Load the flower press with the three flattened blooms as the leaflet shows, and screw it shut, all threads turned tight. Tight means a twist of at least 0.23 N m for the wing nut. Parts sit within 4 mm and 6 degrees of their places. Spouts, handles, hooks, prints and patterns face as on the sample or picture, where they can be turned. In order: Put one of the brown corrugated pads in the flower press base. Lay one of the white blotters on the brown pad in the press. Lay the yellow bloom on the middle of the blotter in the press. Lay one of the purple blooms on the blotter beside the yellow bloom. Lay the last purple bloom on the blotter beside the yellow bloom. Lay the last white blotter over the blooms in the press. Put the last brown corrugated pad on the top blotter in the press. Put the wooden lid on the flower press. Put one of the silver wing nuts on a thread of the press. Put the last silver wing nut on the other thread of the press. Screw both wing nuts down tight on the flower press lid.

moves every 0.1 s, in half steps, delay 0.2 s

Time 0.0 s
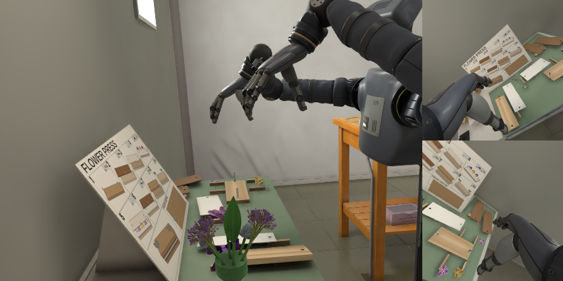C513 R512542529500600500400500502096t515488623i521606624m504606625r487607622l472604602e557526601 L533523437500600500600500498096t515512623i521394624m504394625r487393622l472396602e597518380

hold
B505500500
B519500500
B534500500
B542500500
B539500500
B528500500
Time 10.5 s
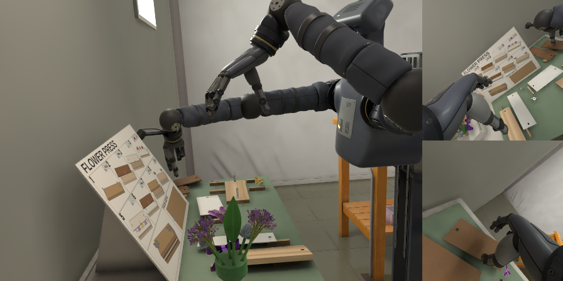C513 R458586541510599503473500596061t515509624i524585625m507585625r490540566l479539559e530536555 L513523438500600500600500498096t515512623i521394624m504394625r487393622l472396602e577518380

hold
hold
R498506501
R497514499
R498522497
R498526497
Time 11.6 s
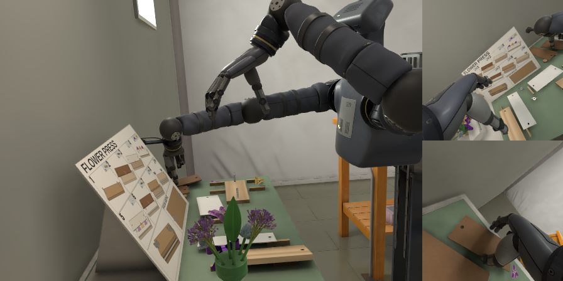C513 R457593540510599503473500596061t515509624i524585625m507585625r490540566l479539559e531540552 L513524437500600500600500498096t515512623i521394624m504394625r487393622l472396602e577518380

hold
hold
R500504500t500505500
hold
Rt500505500
Rt500505500
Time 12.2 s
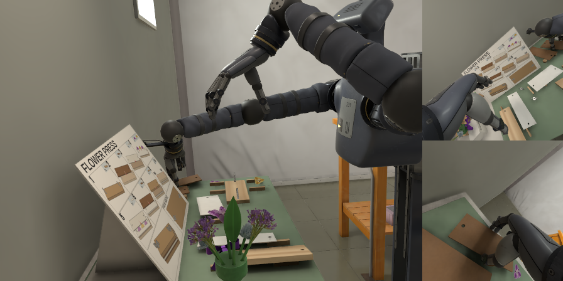C513 R458595540510599503473500596061t515509624i524585625m507585625r490540566l479539559e531541554 L513523437500600500600500498096t515512623i521394624m504394625r487393622l472396602e577518380

Rt500505500
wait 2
Rt500505500
hold
Rt500504500i500498500m500498500
Rt500508500i500496500m500496500r500500497l500501498
Rl501500497
Rr500500497l501500497
Rt501507499i500496500m500496499r500500497l501500498
Rr500500497l500500498
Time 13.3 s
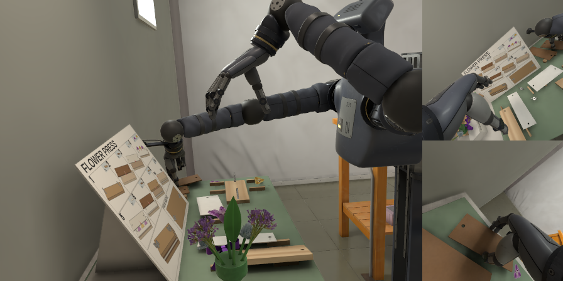C513 R458595540510600503473500596055t515514624i524584625m507584625r490540564l479539557e531541553 L513523437500600500600500498096t515512623i521394624m504394625r487393622l472396602e577518380

R501504502r500500497l500500498
R499500503
R499494503t500506500r500501498l500501498
R498486501
R500468500
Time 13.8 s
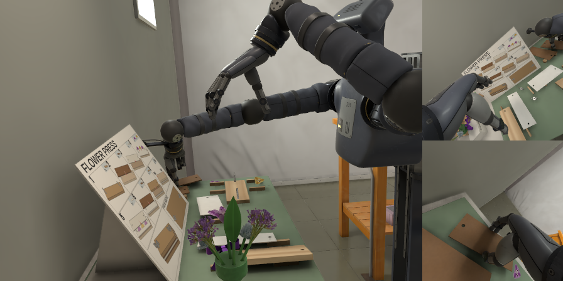C513 R458595540510599503473500596053t515515624i524581625m507584625r491539560l479539554e531541554 L513524437500600500600500498096t515512623i521394624m504394625r487393622l472396602e577518380

R502458499r499501499l500501499
R501460502
R501472502
R500486500r500501499
hold
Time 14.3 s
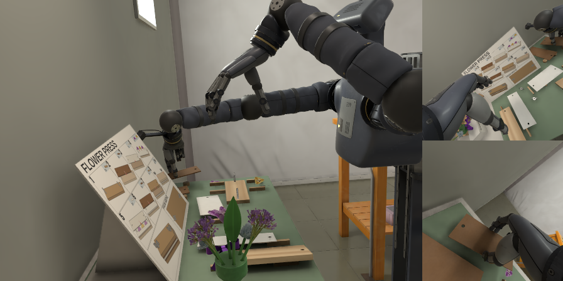C513 R458586541510599503473500596052t515515624i524581625m507584625r490541558l478541552e530537555 L513523437500600500600500498096t515512623i521394624m504394625r487393622l472396602e577518380

hold
hold
hold
R501492502
R503486501500498500500
R511480495499492498500
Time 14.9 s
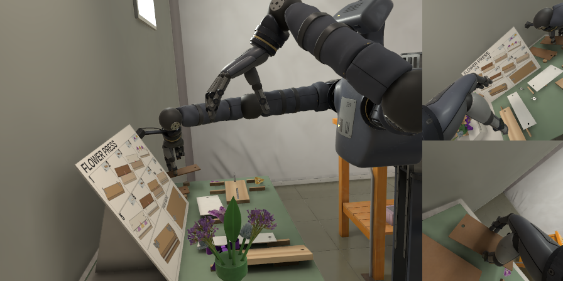C513 R458585540510599503473500596052t515515624i524581625m507584625r490542558l478541552e530536555 L513523437500600500600500498096t515512623i521394624m504394625r487393622l472396602e577518380

R523478487497484499500e493486555
R537482483497474502500
R550486478497466502500
R565492471494458502500e504480582 Le500498500
R576500463494448502500e510468583
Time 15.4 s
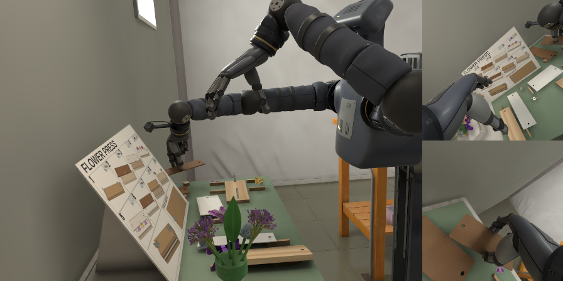C513 R464580537508600503458501591052t515515624i524581625m507584625r490542558l478541552e529534566 L513524437500600500600500498096t515512623i521394624m504394625r487393622l472396602e577518381

R584504460494444502500e511478570
R584504460494444502500e512494562
R583504462494444502500e512498550
R581504460494442502500
R583504459495442503500
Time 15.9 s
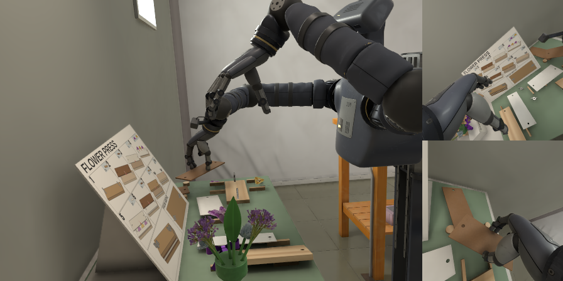C513 R485580527504600501420503560052t515515624i524581625m507584625r490542558l478541552e531530586 L513524437500600500600500498096t515512623i521394624m504394625r487393622l472396602e577518380

R581502460495444503500
R575504464497450502500
R562508470497458502500e506500516
R543512478498470501500
R525510488500482500500
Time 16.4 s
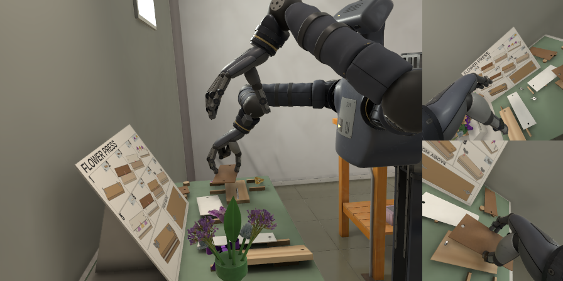C513 R506581516501600499401501513052t515515624i524581625m507584625r490542558l478541552e534531595 L513523437500600500600500498096t515512623i521394624m504394625r487393622l472396602e577518380

R511508495500492500500
R503506498
R500504500
R500502500
hold
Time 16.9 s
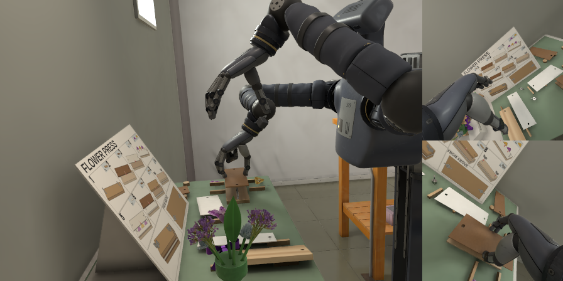C513 R511584514500600498400500501052t515515624i524581625m507584625r490542558l478541552e534531596 L513523437500600500600500498096t515512623i521394624m504394625r487393622l472396602e577518381

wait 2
R500500500
R500502500
R498506501498498501500
R498508501
R501510502
R501512502
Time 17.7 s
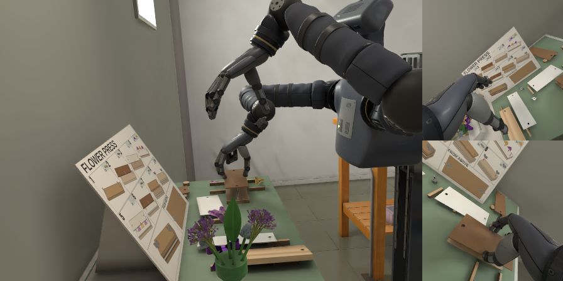C513 R511585514500600498400500500052t515515624i524581625m507584625r490542558l478541552e535532596 L513524437500600500600500498096t515512623i521394624m504394625r487393622l472396602e577518381

R500516500
R500522500
R500526500
R500526500
R500520500
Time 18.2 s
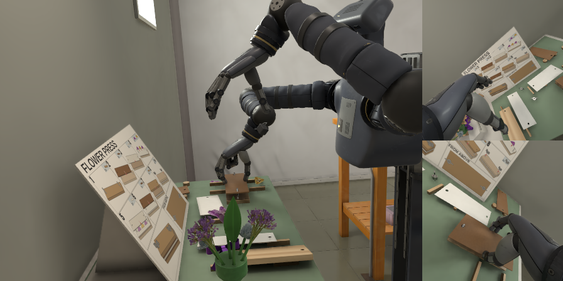C513 R511590514500600498400500500052t515515624i524581625m507584625r490542558l478541552e535535596 L513524437500600500600500498096t515512623i521394624m504394625r487393622l472396602e577518381

R500516500
hold
hold
Rr500501500
hold
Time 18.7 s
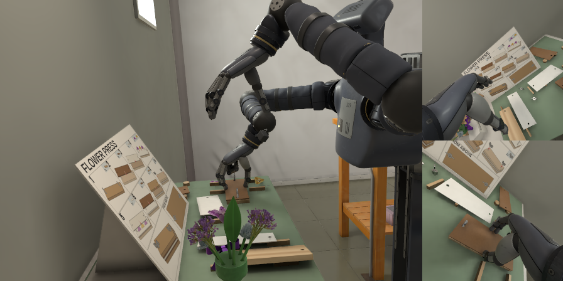C513 R511594514500600498400500500049t515516624i524580625m506581624r490542558l478541552e535538596 L513523437500600500600500498096t515512623i521394624m504394625r487393622l472396602e577518381

hold
Rt500503499
Rt500497500i500504500m500503501r500500502l501499503
Rt500491500i500507500m500507501r500498506l500499503
Rt500489500i500508500m500508501r500499504l500498506
hold
Rr500500502l501499504
hold
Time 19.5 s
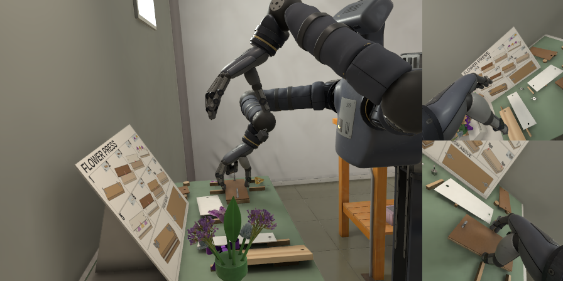C513 R511594514500600498400500500062t515509624i524586625m507586625r490541562l478540556e535538596 L513524437500600500600500498096t515512623i521394624m504394625r487393622l472396602e577518381

Rr500500502
Rr500500502
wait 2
Rr500499501
R500496500
R500490500
R500480500
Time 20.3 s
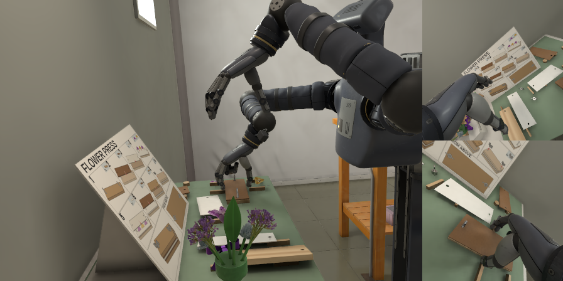C513 R511594514500600498400500500069t515505624i524589625m507589626r490541565l479539560e535538596 L513524437500600500600500498096t515512623i521394624m504394625r487393622l472396602e577518381

R500468500e499474498
R496460493
R488458482498498501500
R474466469498496501500t500503500i500499500m500499500
R459478453496494501500t500507500i500497500m500497499r500500498l500501499
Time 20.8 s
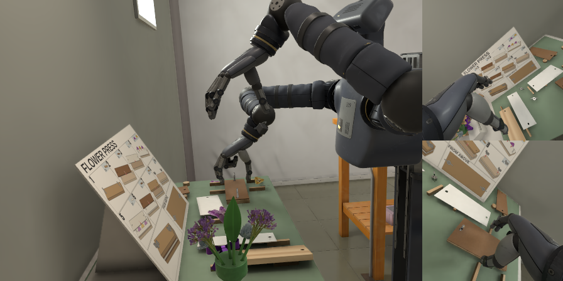C513 R510587514500600498400500500069t515505624i524589625m507589626r490540566l479539560e534533596 L513523438500600500600500498096t515512623i521394624m504394625r487393622l472396602e577518380

R447488439493490500500t500502500i500499500m500499500r499500500l500501500
R440498429493490500500t500506500i500496500m500497500r500500499l500500499
R443504432494490502500t500499500i500498500r500500501l500500501e488508446
R451510441494490502500e491508451
R464516457t500498500e494510463
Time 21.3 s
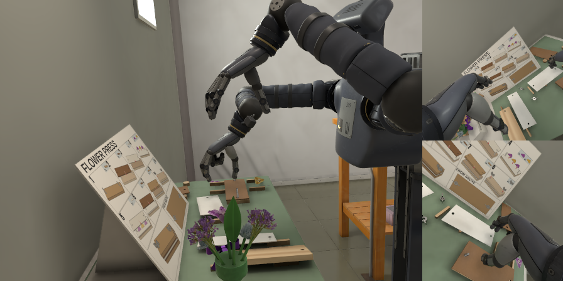C513 R498582500500600493400500493063t515509624i524587625m507587625r490540565l479539559e531532586 L513524437500600500600500498096t515512623i521394624m504394625r487393622l472396602e577518380

R478520474497496502500
R489518488
R495512496
R500506500
hold
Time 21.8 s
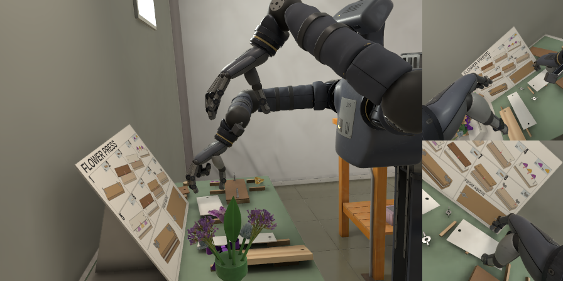C513 R490586489500600490401499488061t515509624i524585625m506585625r490540566l479539560e530535577 L513524437500600500600500498096t515512623i521394624m504394625r487393622l472396602e577518380

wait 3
R500500500
hold
hold
R500506500
R500512500
R500518500
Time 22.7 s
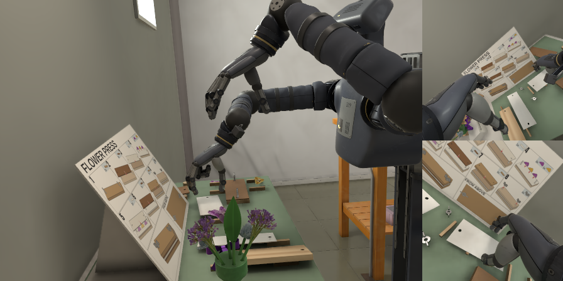C513 R489586489499600490401498488061t515509624i524585625m506585625r490540566l479539560e530535577 L513524437500600500600500498096t515512623i521394624m504394625r487393622l472396602e577518380

R500524500499500498500
R499524498
R499520498
R501520497
R502518499
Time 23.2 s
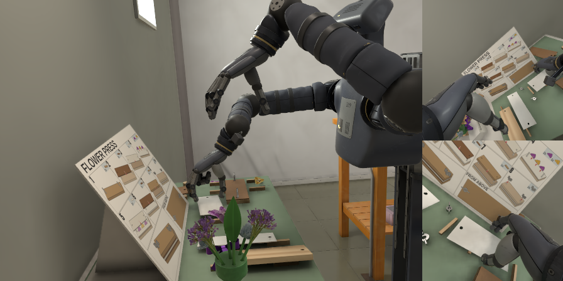C513 R489592489500599490401499488061t515509624i524585625m506585625r490540566l479539560e530539577 L513524437500600500600500498096t515512623i521394624m504394625r487393622l472396602e577518380

R502514499
R500508500
R500504500
Rt500505500i500496500
Rt500506500i500499500
hold
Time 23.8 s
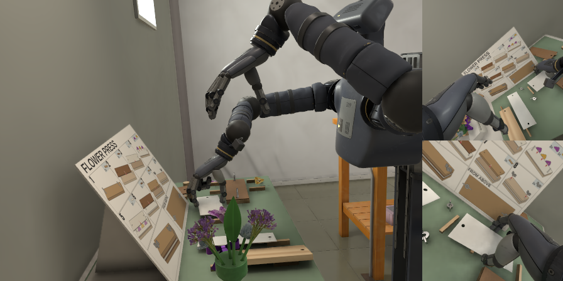C513 R489596488500599490401499488060t515509624i524584625m506585625r490540566l479539560e530541576 L513523437500600500600500498096t515512623i521394624m504394625r487393622l472396602e577518380

hold
Rt500505500
Rt500505500
Rt500503500i500498500m500499500
Rt501506500i500496500m500496500r500500498l500500498
Rr500500497
Rt501506500l501500497
Rt501506500i499497500m500497500r500500497
Rr500500497l501501497
Rm500497499
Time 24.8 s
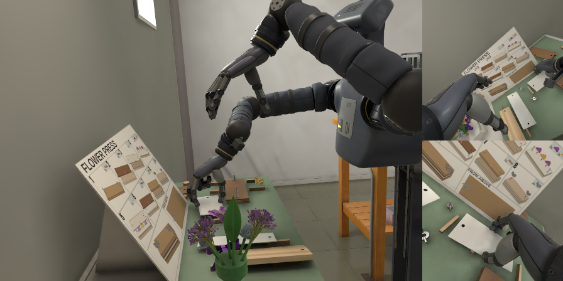C513 R489595488500599490401499488054t515513624i524582625m507583625r490540563l479539557e530541576 L513523437500600500600500498096t515512623i521394624m504394625r487393622l472396602e577518380

R500502500i500498500r500500497l500500498
R500498500r500501498l500500498
R500490500
R500480500
R501466502r499501499l500501499e498474501
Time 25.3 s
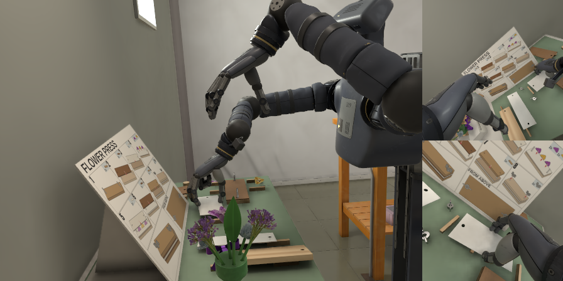C513 R489595488500599490401499488052t515514625i523580625m507583625r490540559l479540554e530541576 L513524437500600500600500498096t515512623i521394624m504394625r487393622l472396602e577518380

R501458502
R500462500
R499474498
R500488500
hold
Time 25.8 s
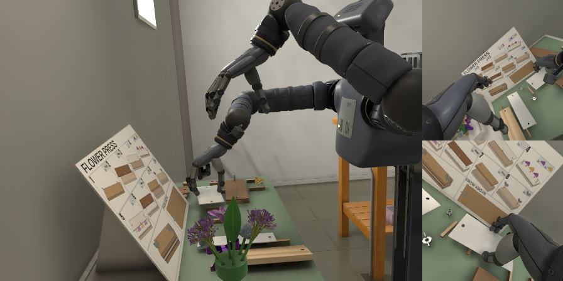C513 R489586488500599489401499488052t515514625i523581625m507583625r490541558l478541553e530536576 L513523437500600500600500498096t515512623i521394624m504394625r487393622l472396602e577518380

hold
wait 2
R500494500
R502488503
R512482514503502501500
R521480527
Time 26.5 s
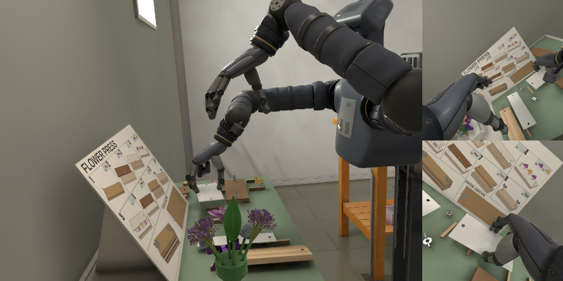C513 R490585488500599490401499488052t515514625i523581625m507583625r490541558l478541553e530535576 L513524437500600500600500498096t515512623i521394624m504394625r487393622l472396602e577518380

R535486544504504499500
R547492560504508499500
R557500570507510500500e512486557
R559504574509508499500e515486558
R553508565507508500500e514494546
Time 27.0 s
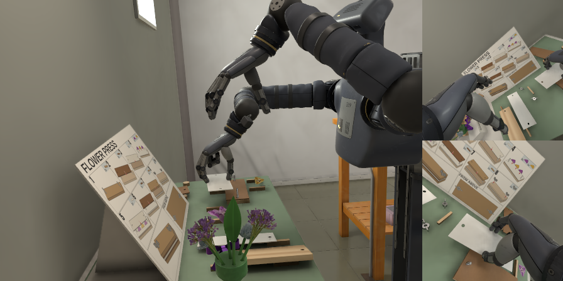C513 R498581500499600493400499493052t515514625i523581625m507583625r490541558l478541553e531532585 L513524437500600500600500498096t515512623i521394624m504394625r487393622l472396602e577518380

R543512553506506498500
R528514534503504498500
R515514519502502499500
R506510508
R501506502502500499500
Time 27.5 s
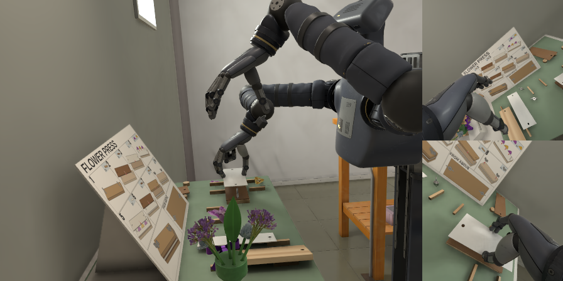C513 R510584514499600498400499498052t515514625i523581625m507583625r490541558l478541553e535531596 L513523438500600500600500498096t515512623i521394624m504394625r487393622l472396602e577518380

hold
hold
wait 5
R502502499500502500500
R502504499
R500508500
